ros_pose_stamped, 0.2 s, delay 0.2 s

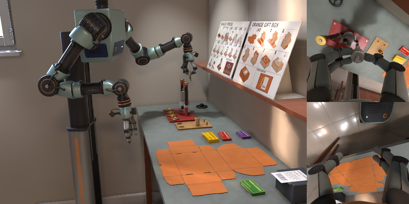R 216 -248 128, 14 0 -99, 0 100 0, 74, tips 0 -46 145, 12 45 147, -12 45 147. L 479 456 292, 7 3 -100, 64 -77 2, 22, tips 0 21 129, 12 -18 131, -12 -18 131. Base. Camera 513 -1608 645, -13 96 -25, 99 13 -4
right_pose: {position: {x: 0.2162, y: -0.2485, z: 0.1275}, orientation: {x: 0.001, y: 0.998, z: 0.001, w: 0.069}}
right_gripper: {position: 0.0739}
right_thumb: {thumb_x: 0.0000, thumb_y: -0.0461, thumb_z: 0.1452}
right_index: {index_x: 0.0115, index_y: 0.0450, index_z: 0.1467}
right_middle: {middle_x: -0.0115, middle_y: 0.0449, middle_z: 0.1467}
left_pose: {position: {x: 0.4790, y: 0.4556, z: 0.2916}, orientation: {x: -0.940, y: -0.340, z: -0.039, w: 0.001}}
left_gripper: {position: 0.0221}
left_thumb: {thumb_x: 0.0000, thumb_y: 0.0209, thumb_z: 0.1287}
left_index: {index_x: 0.0115, index_y: -0.0181, index_z: 0.1311}
left_middle: {middle_x: -0.0115, middle_y: -0.0184, middle_z: 0.1305}
base: {forward: 0.0000, left: 0.0000, turn_left: 0.000}

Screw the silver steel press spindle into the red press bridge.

right_pose: {position: {x: 0.2156, y: -0.2482, z: 0.1277}, orientation: {x: 0.001, y: 0.998, z: 0.001, w: 0.070}}
right_gripper: {position: 0.0744}
right_thumb: {thumb_x: 0.0000, thumb_y: -0.0463, thumb_z: 0.1452}
right_index: {index_x: 0.0115, index_y: 0.0453, index_z: 0.1468}
right_middle: {middle_x: -0.0115, middle_y: 0.0452, middle_z: 0.1467}
left_pose: {position: {x: 0.4412, y: 0.4907, z: 0.2918}, orientation: {x: -0.854, y: -0.520, z: 0.004, w: 0.007}}
left_gripper: {position: 0.0073}
left_thumb: {thumb_x: 0.0000, thumb_y: 0.0131, thumb_z: 0.1253}
left_index: {index_x: 0.0115, index_y: -0.0101, index_z: 0.1272}
left_middle: {middle_x: -0.0115, middle_y: -0.0108, middle_z: 0.1273}
